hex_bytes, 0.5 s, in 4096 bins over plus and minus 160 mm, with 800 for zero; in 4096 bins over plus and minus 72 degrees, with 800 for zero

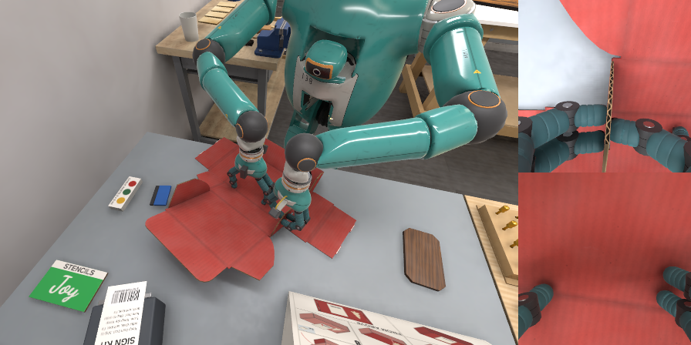R -14 588 407, -3 100 -7, 89 -1 -45, 91, tips 0 -53 145, 12 57 145, -12 53 147. L 78 549 290, -6 100 -7, -77 0 64, 0, tips 0 10 129, 12 -5 130, -12 -5 130. Base. Camera 607, 2 78 63, 100 -2 0

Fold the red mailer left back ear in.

93483870D82C80896E46D80080080080080080080080E8017F17D07FA8078027BCFFF800800800800800800800800800800800800
